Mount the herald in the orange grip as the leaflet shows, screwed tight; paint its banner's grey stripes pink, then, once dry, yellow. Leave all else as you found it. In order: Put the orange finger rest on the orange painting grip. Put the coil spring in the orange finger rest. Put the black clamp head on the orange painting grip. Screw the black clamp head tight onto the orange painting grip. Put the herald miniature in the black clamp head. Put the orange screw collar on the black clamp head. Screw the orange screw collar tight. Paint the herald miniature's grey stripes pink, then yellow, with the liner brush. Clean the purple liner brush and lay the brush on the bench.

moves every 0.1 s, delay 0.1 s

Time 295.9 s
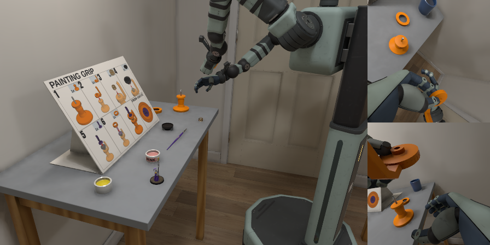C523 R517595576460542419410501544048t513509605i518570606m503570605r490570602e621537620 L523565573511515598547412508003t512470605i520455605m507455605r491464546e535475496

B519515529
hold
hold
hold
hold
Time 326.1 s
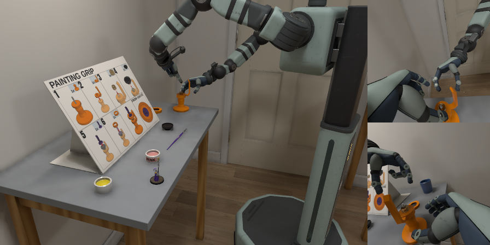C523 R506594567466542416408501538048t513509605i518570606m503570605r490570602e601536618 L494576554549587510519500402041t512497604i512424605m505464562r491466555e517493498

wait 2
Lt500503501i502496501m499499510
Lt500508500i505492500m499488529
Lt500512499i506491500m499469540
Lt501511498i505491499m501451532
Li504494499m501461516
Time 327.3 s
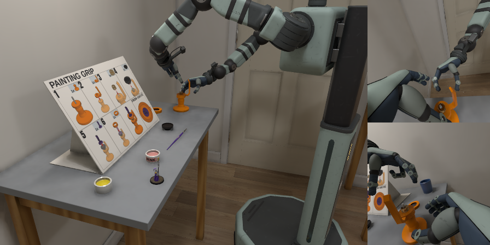C523 R506594567466542416408500538048t513509605i518570606m503570605r490570602e601536618 L495576554549587509519500402081t513511603i520411604m505412606r491466555e518493498

R494503494500499500500 L499503486500501503500t500489501i500509501m500509499
R490506490 L496506475500502505500t500492501m500512500
R488508488500499500500 L492510464499503507500t500494500i500506500m500505500e498502493
R488508488500499501500 L491512456499504509500t500498500i500502500e497503491
R490506489500499501500 L490513450499505511500t500492500i500504500m500502500
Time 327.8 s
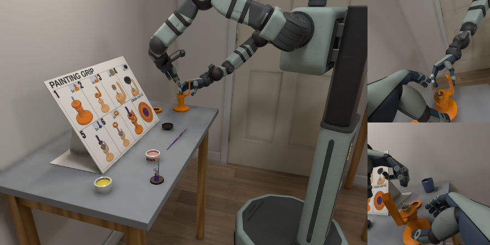C523 R502597564467542416407501537048t513509605i518570606m503570605r490570602e597539614 L492578544544590508517501401068t513501604i520420605m505421605r491466555e517493496

R493505490 L489514446499505511500t500499500i500502500m500501500
R495504490 L489514445498505511500m500502500
R497505490 L489515445498505511500t500502500m500501500
R497504489 L489515445499505512500
R497504490 L491517450499504510500m500501500
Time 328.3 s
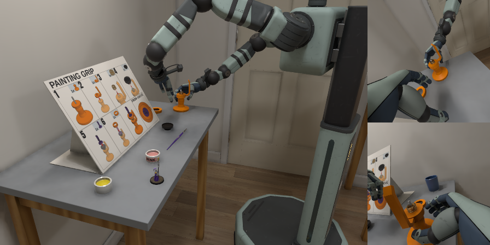C523 R498600558467542415407500536048t513509605i518570606m503570605r490570602e594544607 L485586517526597503508501400063t513498604i520423605m505422605r491466555e515494488

R498504490 L494520462499503508500
R499504492 L498523475499502505500
L502522488499501503500
L504516497
L503508501
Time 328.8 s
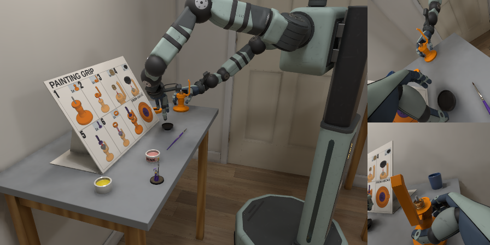C523 R496602554467542415407500536048t513509605i518570606m503570605r490570602e592546603 L482597499514599500503500400062t513498604i520423605m505423605r491466555e513502480

hold
hold
R501499500501499500500t500501500m500499500r500499500 L502505502
R502499500t500504500i500496500m500495500r500496500 L503511504
Rr500495500 L503514503
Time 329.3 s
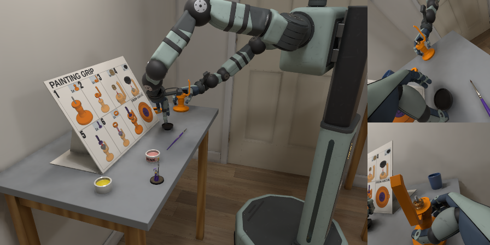C523 R496602554468542415407500536048t513509605i518570606m503570605r490570602e592546603 L482601499514599500503500400062t513498604i520423605m505423605r491466555e512504480

Rt500505500i500495500m500495500r500495500 L503512502
Rt500504500i500495500m500495500r500495500 L503511500
Rt500504500i500494500m500495500r500495500 L504510500
Rt500504500i500494500m500495500r500495500 L503506500
Rt500504500i500494500m500495500r500495500
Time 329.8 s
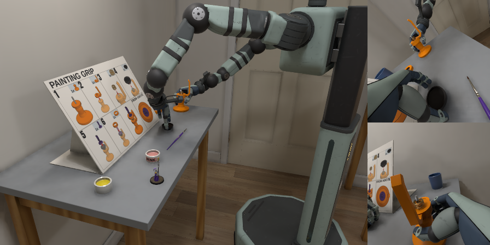C523 R496602554468543415406500535035t513515605i518563606m503562605r490563602e592546604 L483608500514599500503500400062t513498604i520423605m505423605r491466555e511510481

Rt500505500i500494500m500495500r500495500
Rt500505500i500494500m500495500r500495500
Rt500501500i500498500m500499500r500494500
Rt500505499i500496499m500499499r500494500
Rt501511498i500494498m500498499r500498499
R503499500t501515496i500492497m500496498r500497499
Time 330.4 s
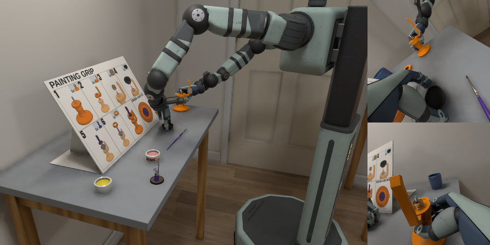C523 R496602554468543416406500535026t513518605i518557606m503557605r490556603e592546604 L483608500514599500503500400062t513498604i520423605m505423605r491466555e511510481

Rm500497499
Rt501515497i499491498m500495499r500497499 L502499500500501500500
Rt501514497
L501499500500500500500
Rt502515496 Lt500496500i500504500m500504500
Lt500495500i500506500m500505500
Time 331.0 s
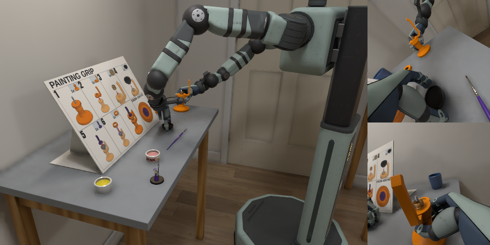C523 R496602554468543415406500535025t512519605i517556606m503556605r490556602e592546604 L483608500514599500502500400062t513498604i520423605m505423605r491466555e511510480

Lt500495500m500505500
L502499501t500495500i500506500m500505500
Lt500495500i500505500m500505500
Li500505500m500505500
Lt500496500i500505500m500505500
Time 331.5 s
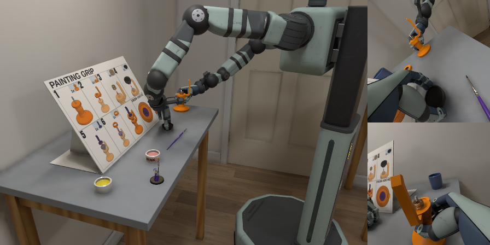C523 R496602554468543415406500535025t513519605i517556606m503556605r490556602e592546604 L483608500514599500502500400048t513492604i520431605m505430605r491466555e511510481

Lt500496500i500505500m500505500
Lt499500500i500502500m500505500
Lt500499500m501500500
Lt500494500i499502500m500501500r500500499
Lt501487499i499504500m500503499r500500497
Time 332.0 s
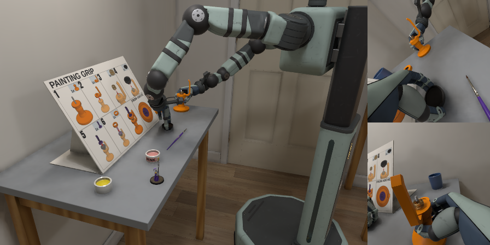C523 R496602554468543415406500535025t513519605i517556606m503556605r490556602e592546604 L483608500514599500502500400043t513491605i520435605m505435605r491466555e511510481

Lt501485498i499506499m500506498
hold
R502500500 Lt501486498i499509499m500508499r500500498
R502501500 Lm500508499r500500498
R502502500 Lr500500498
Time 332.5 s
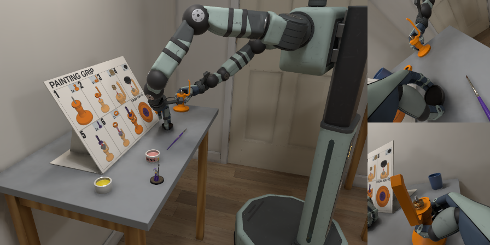C523 R496602554468543415406499535024t513519605i517556606m503556605r490556602e592546604 L483608500514599500502500400040t513488605i520435605m505435605r491466552e511510481

R502504500 Lr500500498
hold
R502504500 L501499500m500507498r500499498
hold
hold
Lr500499498
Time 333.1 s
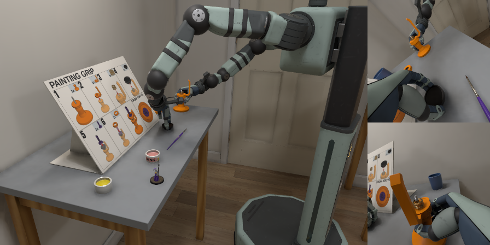C523 R496602554468542415406499535024t513519605i517556606m503556605r490555602e592546603 L483608500514599500502500400040t513488605i520436606m505436605r491465548e511511480

hold
L500499501
Rt500515496r499499500
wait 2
L502491500
L504482500
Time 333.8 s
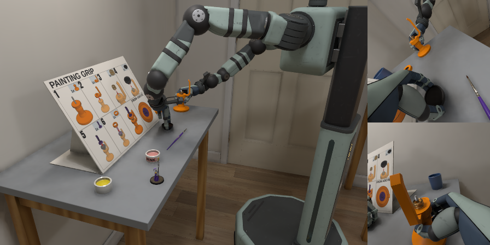C523 R496602554468542415406499535024t513519605i517556606m503556605r490555602e592546603 L483608500514599500502500400040t513488605i520436606m505436605r491464547e511511480

L506472501
L507465501
L510456500
L512451498
L514447497
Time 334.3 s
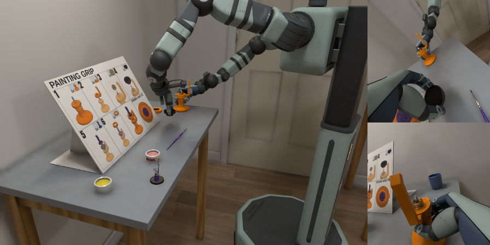C523 R496602554468542415406499535024t513519604i517556606m503556605r490555602e592546603 L486591500513599500502500400040t513488605i520436606m505436605r491464547e514497483

L514445496
L514445497500500499500e524458493
L513445498500499498500
L511446503500497495500
L507447510500496492500
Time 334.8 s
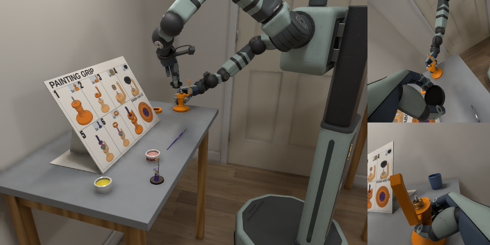C523 R496602554467542416406499535024t513519604i517556606m503556605r490555602e592546603 L493562498515599501504500400040t513488605i520436606m505436605r491464547e526474482

L501453523500495490500
L495459534500494490500
L489468543500492489500
L486476548501491488500
Rt499515497 L484480549501489487500
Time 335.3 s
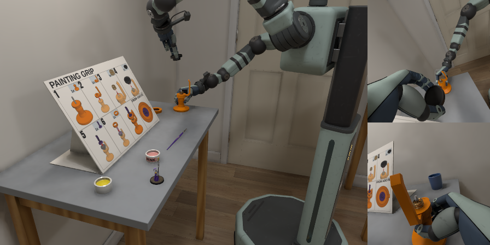C523 R496602554467542416406499535024t513519604i517556606m503556605r490555602e592546603 L491541514532595504515499401040t513488605i520436606m505436605r491464547e534466480

L486481548500487487500
L493482546497483489500
L502485544495480492500
L512487540494479498500
L519491533494479504500e540469539
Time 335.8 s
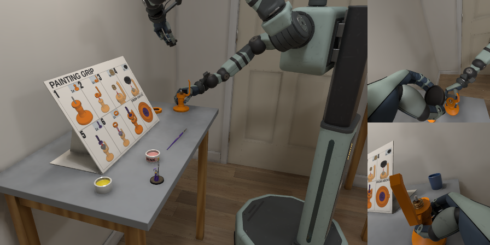C523 R496602554468542415406499535024t513519605i517556606m503555605r490555602e592546603 L488532538547587512541490410040t513488605i520436606m505436605r491464547e531469483

L526496524493480509500
L531502518493481511500
L537511515494484514500
L537520513494486517500e562489539
L524534510495489516500e540501536
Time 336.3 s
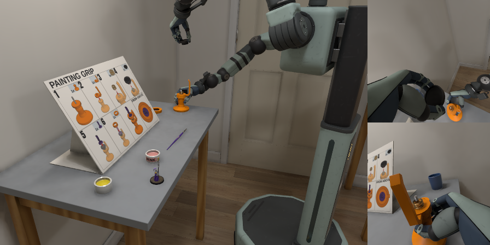C523 R496602554468542415406499535024t513519605i517556606m503556605r490555602e592546603 L502534549525596514570492429040t513488605i520436606m505436605r491464547e558454504

L507546508496492513500e508510528
L493554506497496507500t500486498i500507499r500499500e479517522
L487554505499498503500
L485552504
L487548504
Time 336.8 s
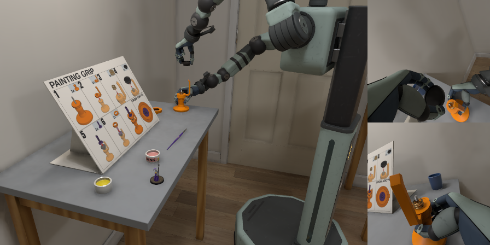C523 R496602554468542415406499535024t513519605i517556606m503556605r490556602e592546603 L501559553509599511578500437040t513488605i520436606m505436605r491464547e561459518

L489541503
L492535502
L495527501
L498521500
L500517500
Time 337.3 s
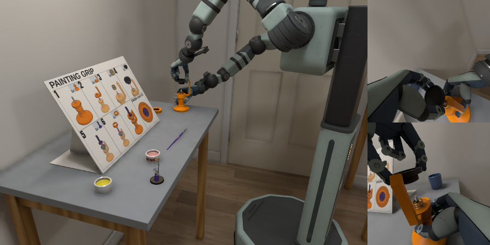C523 R496602554468542415406499535024t513519605i517556606m503556605r490556602e592546603 L496578555509599511578500437040t512488605i521436606m505436605r491463547e546472524

L500514500
L500509500
Lt502486498m499507498
hold
hold
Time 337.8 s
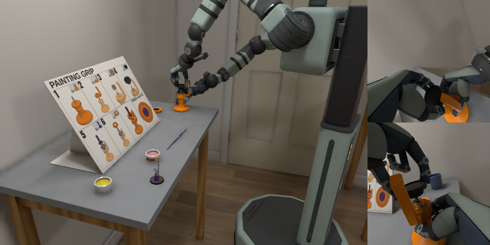C523 R496602554468542415406499535024t513519605i517556606m503556605r490556602e592546603 L496583555508599511578500437040t513488605i521436606m505436605r491463547e543476525

L501500499
L501501498
L501501497
L501501498
L500501499
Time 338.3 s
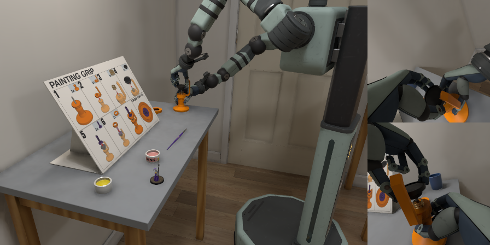C523 R496602554468542415406499535024t513519605i517556606m503556605r490556602e592546603 L496583554508599511578500437040t513488605i521436606m504436605r491463547e542476525

hold
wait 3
L501500500
L501501500
hold
L500502500t500486498i499508499m501506499
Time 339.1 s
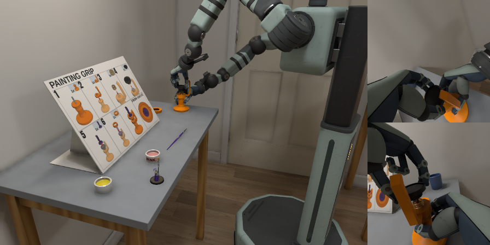C523 R496602554467542415406499535024t513519605i517556606m503556605r490556602e592546603 L496584554508599511578500437040t513488605i521436606m504436605r491463547e542477525

hold
L501502499
L501502499
L501503499
hold
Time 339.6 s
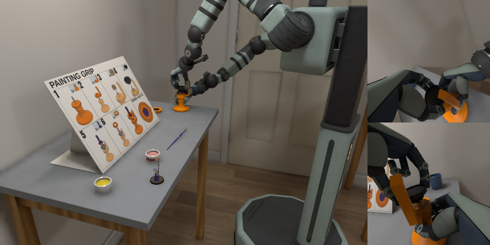C523 R496602554468542415406499535024t513519605i517556606m503556605r490556602e592546603 L496585554508599511578500437040t513488605i521436606m505435605r491463547e541478525

R501499500500500500500 L501499500
hold
L501500499
hold
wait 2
L500500500500522500500
